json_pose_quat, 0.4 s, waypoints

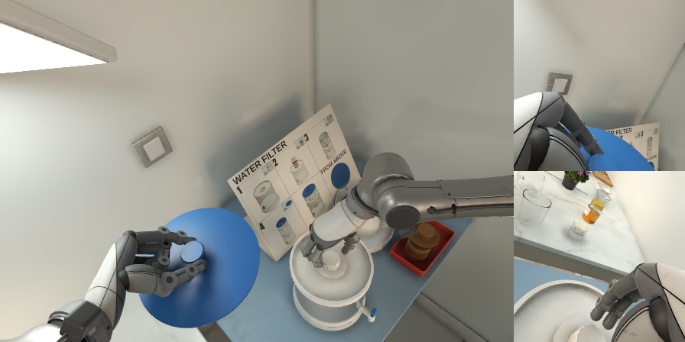R 613 -194 221, 1 -2 -100, 33 94 -2, 49, tips 13 19 134, 26 83 135, 6 84 135, -11 43 71. L 639 58 491, -7 -81 -59, -100 8 0, 14, tips 15 -30 133, 16 -72 135, 7 -49 68, -11 -46 60. Base. Camera 379 54 889, 61 -28 -74, -55 -83 -14
{"right": {"position": [0.613, -0.194, 0.221], "rotation": [0.004, 0.169, 0.986, -0.009], "gripper": 0.049, "thumb": [0.013, 0.019, 0.134], "index": [0.026, 0.083, 0.135], "middle": [0.006, 0.084, 0.135], "ring": [-0.011, 0.043, 0.071]}, "left": {"position": [0.639, 0.058, 0.491], "rotation": [0.334, 0.603, -0.656, 0.308], "gripper": 0.014, "thumb": [0.015, -0.030, 0.133], "index": [0.016, -0.072, 0.135], "middle": [0.007, -0.049, 0.068], "ring": [-0.011, -0.046, 0.060]}, "base": [0.000, 0.000, 0.000]}

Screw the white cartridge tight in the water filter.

{"right": {"position": [0.614, -0.192, 0.224], "rotation": [-0.001, -0.264, 0.965, -0.003], "gripper": 0.048, "index": [0.026, 0.084, 0.135], "middle": [0.007, 0.083, 0.135]}, "left": {"position": [0.639, 0.059, 0.492], "rotation": [0.334, 0.602, -0.656, 0.309], "gripper": 0.001, "thumb": [0.021, -0.066, 0.118], "index": [0.022, -0.039, 0.121], "middle": [0.007, -0.048, 0.068]}}
